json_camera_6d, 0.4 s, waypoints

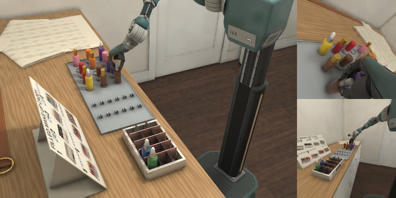R -157 -160 1568, -2 80 60, -94 -22 27, 14, tips 15 33 124, 24 62 126, 6 62 126, -10 40 64, -21 39 58. Base. Camera 913, 2 -80 -60
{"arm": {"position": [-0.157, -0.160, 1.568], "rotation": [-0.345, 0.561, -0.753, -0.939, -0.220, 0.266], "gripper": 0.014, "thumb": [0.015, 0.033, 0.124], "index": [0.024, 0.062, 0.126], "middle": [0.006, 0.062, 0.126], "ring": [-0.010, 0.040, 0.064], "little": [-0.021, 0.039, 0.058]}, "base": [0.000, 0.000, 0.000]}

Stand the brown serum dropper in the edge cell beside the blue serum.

{"arm": {"position": [-0.146, -0.184, 1.505], "rotation": [-0.344, 0.560, -0.754, -0.939, -0.220, 0.265], "gripper": 0.000, "thumb": [0.016, 0.046, 0.121], "index": [0.022, 0.054, 0.124], "middle": [0.006, 0.054, 0.123], "ring": [-0.010, 0.040, 0.060], "little": [-0.020, 0.039, 0.055]}, "base": [0.000, 0.000, 0.000]}
